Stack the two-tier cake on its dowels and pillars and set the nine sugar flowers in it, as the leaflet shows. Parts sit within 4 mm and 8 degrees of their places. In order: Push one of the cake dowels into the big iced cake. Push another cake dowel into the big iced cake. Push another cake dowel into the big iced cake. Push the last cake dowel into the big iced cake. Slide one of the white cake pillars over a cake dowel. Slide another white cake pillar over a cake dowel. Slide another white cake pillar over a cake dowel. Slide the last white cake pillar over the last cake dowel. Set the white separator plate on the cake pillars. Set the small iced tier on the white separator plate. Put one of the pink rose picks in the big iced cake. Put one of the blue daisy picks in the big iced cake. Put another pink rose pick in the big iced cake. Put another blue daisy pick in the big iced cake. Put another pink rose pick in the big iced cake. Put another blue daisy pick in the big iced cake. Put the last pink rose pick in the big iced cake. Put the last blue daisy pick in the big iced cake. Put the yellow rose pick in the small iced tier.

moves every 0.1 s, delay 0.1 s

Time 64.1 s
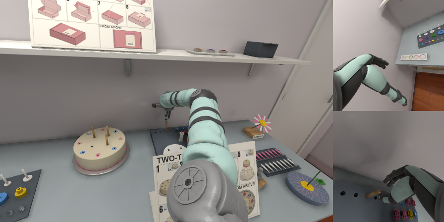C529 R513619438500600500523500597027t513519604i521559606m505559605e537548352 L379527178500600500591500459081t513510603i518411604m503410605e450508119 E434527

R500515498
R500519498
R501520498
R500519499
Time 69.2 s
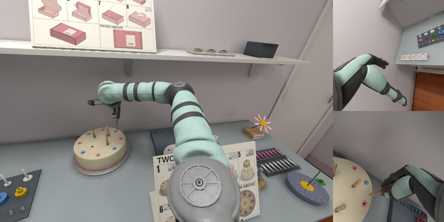C529 R444599398500600500497500600002t513530604i520544605m506545606e516543353 L380527178500600500591500459081t513510603i518411604m503410605e450508119 E434527

R459503468500496500500
R462502470500496500500
R468503474500496501500
R480510483
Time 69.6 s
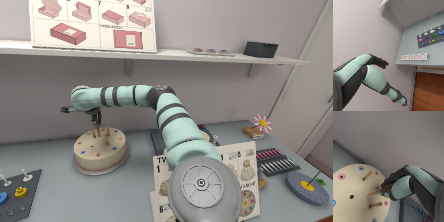C529 R424601383500600500490500600002t513530604i520544605m506545606e499547350 L380527178500600500591500459081t513510603i518411604m503410605e451508119 E434527

R492515492e488506497
R499510497
R501502500500500500500
hold
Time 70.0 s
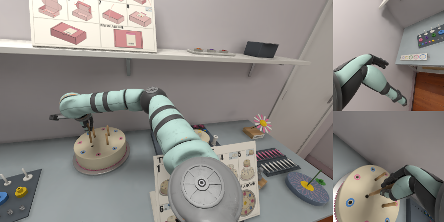C529 R420605380500600500489500599002t513530604i520544605m506545606e497548349 L380527178500600500591500459081t513510603i518411604m503410605e451508119 E434527

hold
hold
hold
Rt501507498i499498499m499495497
hold
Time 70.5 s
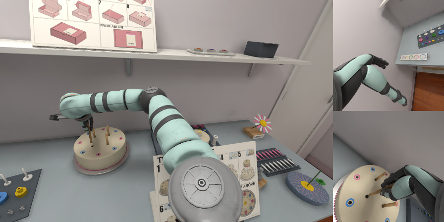C529 R420605380500600500489500599002t513530604i520544605m506545606e496548349 L380527178500600500591500459081t513510603i518411604m503410605e451508119 E434527

hold
R502505499
R502510499501500500500
R501510499
